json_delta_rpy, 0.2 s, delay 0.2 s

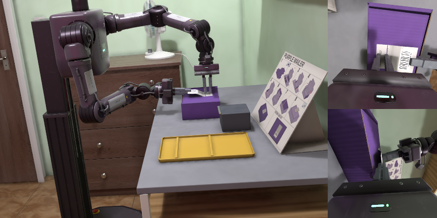R 491 25 93, 100 -3 -7, 7 0 100, 0. L 579 22 89, -1 -21 -98, -100 3 0, 12. Base. Camera 523 -1803 567, -8 95 -29, 99 6 -9

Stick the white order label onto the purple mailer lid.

{"right": {"grip": 0.14}}
